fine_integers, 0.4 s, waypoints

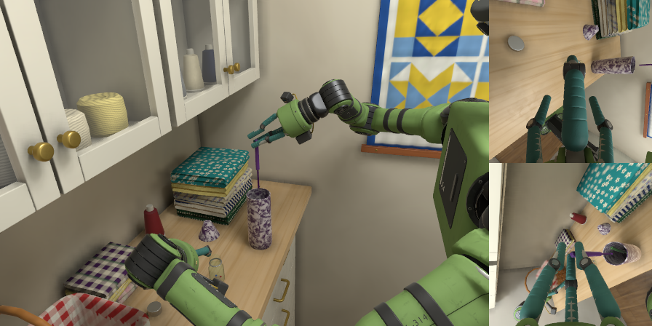R 552 -149 333, 86 11 -51, -14 -89 -43, 17. L 603 160 158, 23 -70 -68, 21 -65 73, 80. Camera 264 637 645, 35 -84 -41, -93 -36 -6
55238,-14882,33256,-24367,4816,-13502,1734,60321,15953,15798,22951,3688,1565,8030

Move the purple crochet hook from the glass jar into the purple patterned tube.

56021,-14802,23903,-24938,4954,-12773,642,60319,15920,15815,22955,3690,1571,8028
